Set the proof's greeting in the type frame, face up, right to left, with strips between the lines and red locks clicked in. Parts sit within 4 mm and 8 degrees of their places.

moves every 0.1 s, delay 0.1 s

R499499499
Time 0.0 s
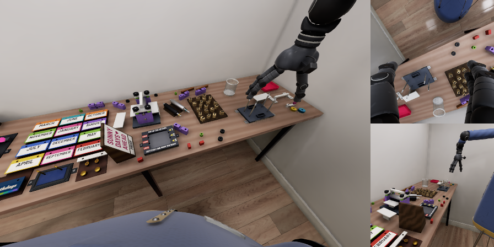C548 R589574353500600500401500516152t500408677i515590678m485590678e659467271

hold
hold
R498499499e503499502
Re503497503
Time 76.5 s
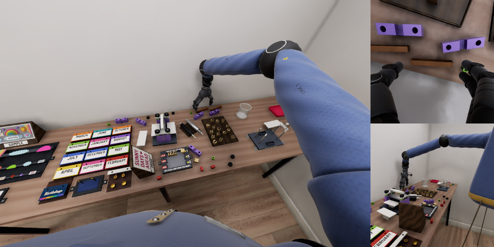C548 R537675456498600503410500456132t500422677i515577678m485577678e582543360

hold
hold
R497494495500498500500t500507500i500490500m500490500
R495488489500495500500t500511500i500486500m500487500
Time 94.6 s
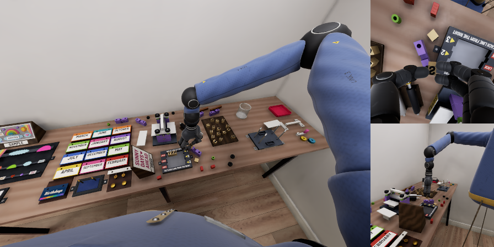C548 R500669351501600499406501466012t500482658i515516660m485516660e595534357

R476512496501512501500
R490512498500505501500
R497509499
hold
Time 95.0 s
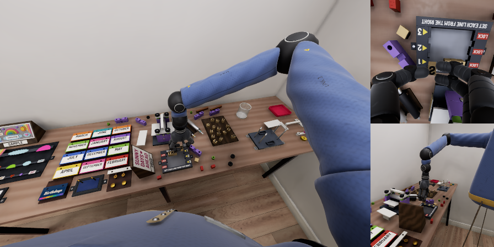C548 R494673350500600499403500477012t500482658i515516660m485516660e589539359

R499499499
hold
R499499499
R499503499500501500500
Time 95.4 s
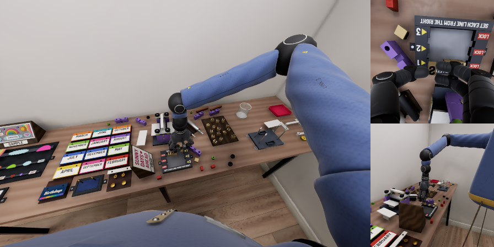C548 R493673350500600499403500477012t500482658i515516660m485516660e589539359

R498507499
R498510499
R499510499500500499500
R499510499
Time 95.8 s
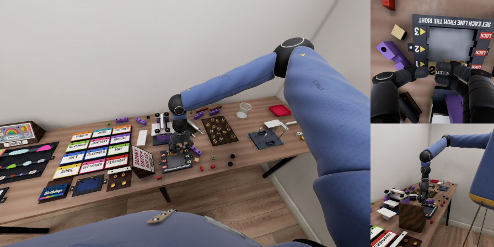C548 R493677350500600499403500478012t500482658i515516660m485516660e588542359

R499510499
R500507499
R501504499
hold
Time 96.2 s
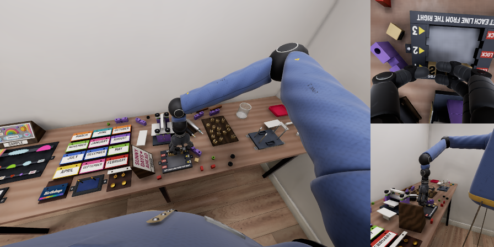C548 R494681350501600499403500477012t500482658i515516660m485516660e588545359

hold
R499499500
hold
Rt500502500
Rt500501500i500499500m500499500
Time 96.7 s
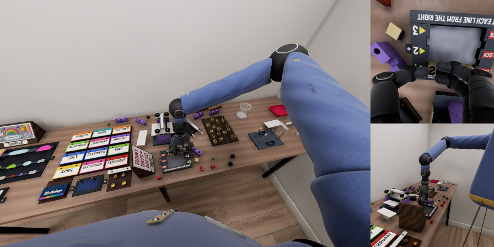C548 R494681350501600499403500477011t500482658i515516660m485516660e588546360

Rt500499500i500501500m500501500
Rt500497500i500503500m500503500
hold
hold
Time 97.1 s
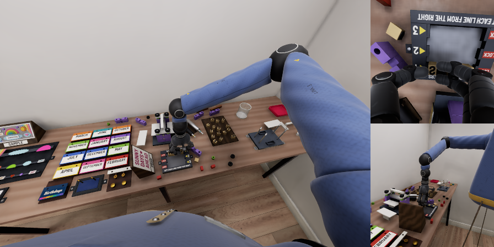C548 R494681350501600499403500477016t500480659i515518660m485518660e588545360

R499498499
R499491499e501493499
R500484498500501500500e505487499
R508480494501506501500e517487496
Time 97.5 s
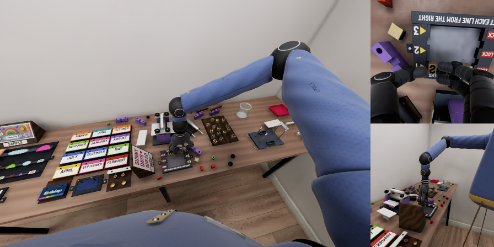C548 R494678350500600499402500478017t500479659i515519660m485519660e589543359

R519482488501513503500
R534492480501522505500
R545498475501529506500e567512477
R543503475501529506500e566515474
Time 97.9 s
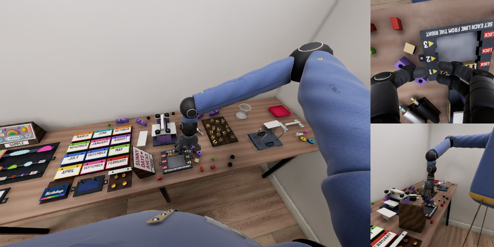C548 R511674341493600503401492515017t500479659i515519660m485519660e610543353

R534506479500524506500e555516475
R518511488500513503500e531514485
R506514496500505501500
R499511498
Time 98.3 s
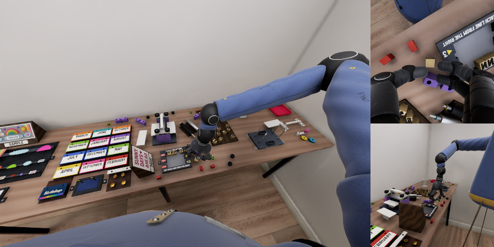C548 R517678337488599504406488533017t500479659i515519660m485519660e624548347

hold
hold
hold
hold
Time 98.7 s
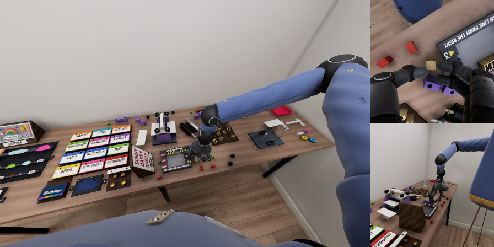C548 R518678337488599504406488533017t500479659i515519660m485519660e625549346

R499503499t500497500i500503500m500503500
R499508500
R499511500
R499510499
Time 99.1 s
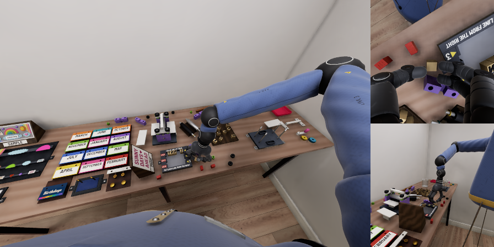C548 R518681337489599504406488532022t500477659i515522660m485522660e625552346

R499508498
R499506498
R499503499
hold
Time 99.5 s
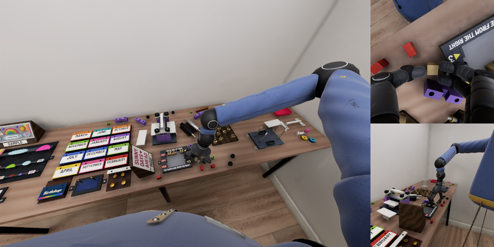C548 R518684337488599504406488532023t500476659i515522660m485522660e625554346

hold
Rt500506500i500496500m500496500
hold
Rt500506500i500495500m500496500
Rt500501498i500499499m500499499
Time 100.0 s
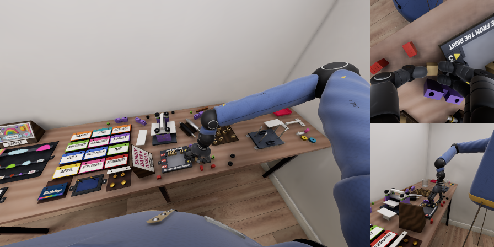C548 R518684337488599504406488532019t500479660i515521660m485521661e625554346

Rt500503497i500497498m500498498
Rm500497498
R498498499
R498492499
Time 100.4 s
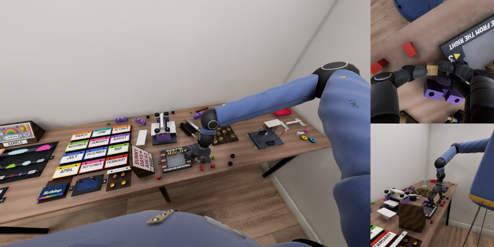C548 R518684337488599504406488533019t500479658i515521660m485521660e625554346

R499484499
R499473499e503477498
R497467499499498499500
R492469496499489499500
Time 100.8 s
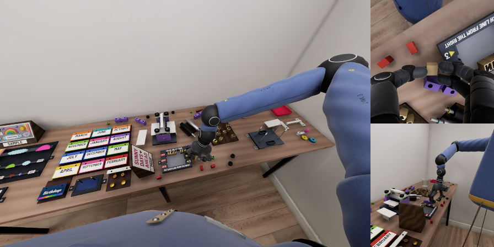C548 R517674337489599504406488531019t500479658i515521660m485521660e624545346

R486476491500479499500
R481487488500472499500
R478495487499467499500e479495510
R477499486499466499500e477497511
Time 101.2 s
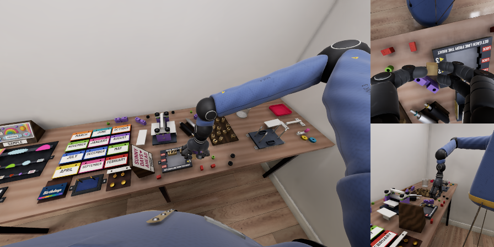C548 R510667332489599499401489491019t500479658i515521660m485521660e616539350

R477502486499466500500e476498511
R481509488499471501500
R485516490500477501500
R492520493500487501500
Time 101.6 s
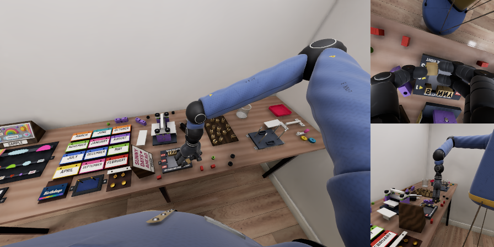C548 R503672327490599494415488449019t500479658i515521660m485521660e606543354

R497519498500496500500
R499515499
R499508499
R498503499
